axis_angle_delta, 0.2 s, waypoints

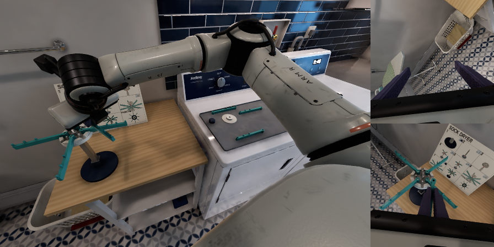R 575 50 204, 64 25 -72, 42 -91 6, 8. L 382 538 209, 68 20 -71, -51 -56 -65, 128. Base. Camera 141 -44 483, 64 -39 -67, -52 -85 0

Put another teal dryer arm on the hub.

right position: 0.8 3.3 -0.5; rotation: 0.07 -0.04 1.00 6.9; gripper: 0.0
left rotation: -0.66 0.03 -0.75 0.1
base: 0.0 0.0 0.0
